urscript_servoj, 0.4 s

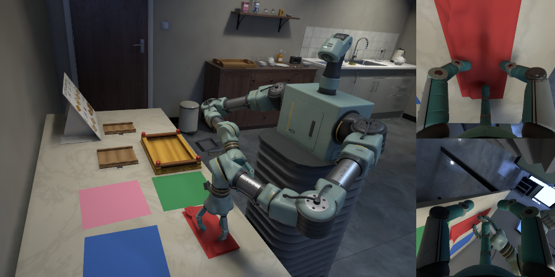R joints 52 53 -82 140 66 -46 17, 316 -31 70, 12 79 -60, 9 60 80, 50, tips 0 -33 147, 29 17 147, -29 17 147. L joints 71 27 -82 99 110 -112 138, 487 101 22, 0 0 -100, -86 -51 1, 60, tips 0 38 147, 33 -19 146, -33 -19 147. Torso joints 340. Base. Camera 867 716 693, -42 -80 -43, -90 42 9
servoj([0.9041, 0.9307, -1.4257, 2.4495, 1.1542, -0.8041, 0.2939]) # right
rq_move(165) # right
set_thumb([0.000, -0.033, 0.147]) # right
set_index([0.029, 0.017, 0.147]) # right
set_middle([-0.029, 0.017, 0.147]) # right
servoj([1.2435, 0.4661, -1.4270, 1.7214, 1.9235, -1.9597, 2.4008]) # left
rq_move(148) # left
set_thumb([0.000, 0.038, 0.147]) # left
set_index([0.033, -0.019, 0.146]) # left
set_middle([-0.033, -0.019, 0.147]) # left
set_torso([0.340])
set_base([0.000, 0.000, 0.0000])

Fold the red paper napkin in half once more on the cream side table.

servoj([0.9044, 0.9309, -1.4259, 2.4486, 1.1553, -0.8029, 0.2924]) # right
set_index([0.028, 0.017, 0.147]) # right
set_middle([-0.029, 0.016, 0.147]) # right
servoj([1.2233, 0.4659, -1.4201, 1.7136, 1.9038, -1.9581, 2.3290]) # left
set_base([0.000, 0.000, 0.0002])
